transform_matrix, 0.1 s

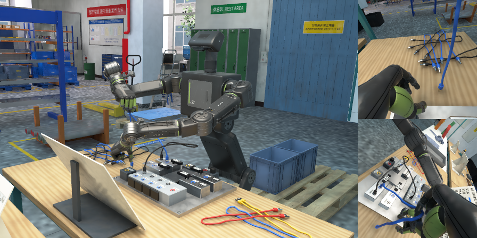R 479 -95 290, -1 0 -100, 0 100 0, 0, tips 16 40 106, 19 49 108, 6 45 63, -10 43 56, -22 42 51. L 515 -68 82, -45 -13 -88, -34 94 4, 16, tips 15 -25 125, 15 -69 125, 6 -43 74, -10 -40 66, -22 -39 59. Base. Camera 1358 1113 612, -69 -69 -23, -71 70 3
right matrix: -1.000 0.001 -0.006 0.479 0.001 1.000 0.003 -0.095 0.006 0.003 -1.000 0.290; gripper: 0.000; thumb: 0.016 0.040 0.106; index: 0.019 0.049 0.108; middle: 0.006 0.045 0.063; ring: -0.010 0.043 0.056; little: -0.022 0.042 0.051
left matrix: -0.824 -0.340 -0.453 0.515 -0.316 0.940 -0.130 -0.068 0.470 0.035 -0.882 0.082; gripper: 0.016; thumb: 0.015 -0.025 0.125; index: 0.015 -0.069 0.125; middle: 0.006 -0.043 0.074; ring: -0.010 -0.040 0.066; little: -0.022 -0.039 0.059
base: 0.000 0.000 0.000

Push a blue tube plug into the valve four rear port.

right matrix: -1.000 0.001 -0.006 0.479 0.001 1.000 0.004 -0.095 0.006 0.004 -1.000 0.290; thumb: 0.018 0.045 0.103; index: 0.022 0.042 0.103; middle: 0.006 0.044 0.063; ring: -0.011 0.042 0.056; little: -0.021 0.042 0.051
left matrix: -0.866 -0.214 -0.452 0.492 -0.219 0.975 -0.041 -0.094 0.450 0.063 -0.891 0.058; thumb: 0.014 -0.025 0.125; index: 0.015 -0.069 0.126; little: -0.021 -0.039 0.059
